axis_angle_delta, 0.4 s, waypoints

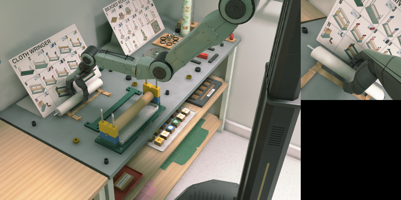R 756 -126 31, -14 6 -99, 92 -36 -15, 57, tips 19 18 148, 31 94 150, 8 94 149, -13 48 80. Base. Camera 112 1189 1119, 17 -77 -62, -98 -22 0

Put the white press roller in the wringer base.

position: 0.0 0.0 0.0; gripper: 4.8; thumb: 0.0 0.5 0.0; index: 0.0 -0.5 0.0; middle: 0.0 -0.3 0.0; ring: 0.0 0.0 0.0
base: 0.0 0.0 0.0
